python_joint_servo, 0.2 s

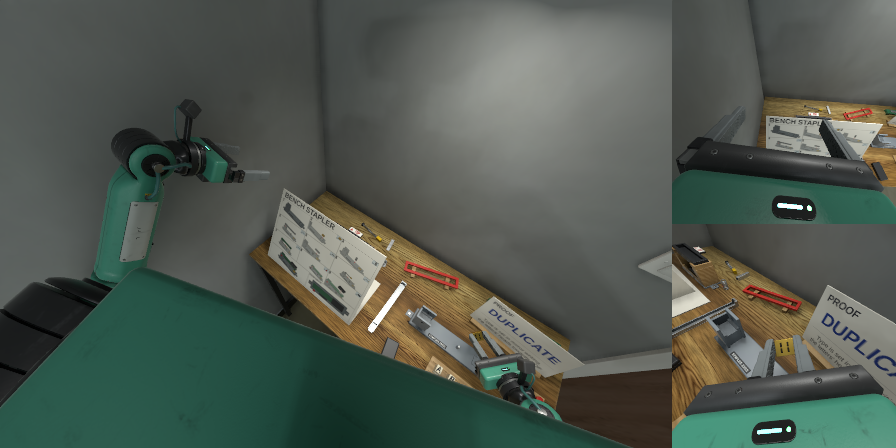R joints -29 57 -27 114 -63 -17 -91, 392 -320 105, 82 32 -47, 45 -87 21, 27. L joints 1 42 25 137 -119 83 -4, 493 374 474, 77 -29 -57, -41 -91 -9, 110. Torso joints 893. Base. Camera 124 23 836, 57 20 -80, 32 -95 0
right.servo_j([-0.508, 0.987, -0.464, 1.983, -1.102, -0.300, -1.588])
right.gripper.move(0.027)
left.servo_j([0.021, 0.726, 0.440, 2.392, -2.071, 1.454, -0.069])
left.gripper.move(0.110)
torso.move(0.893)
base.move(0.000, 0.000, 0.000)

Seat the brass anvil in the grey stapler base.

right.servo_j([-0.500, 1.020, -0.510, 2.018, -0.920, -0.419, -1.611])
right.gripper.move(0.000)
left.servo_j([0.022, 0.726, 0.439, 2.392, -2.072, 1.454, -0.068])
base.move(0.000, 0.000, 0.001)
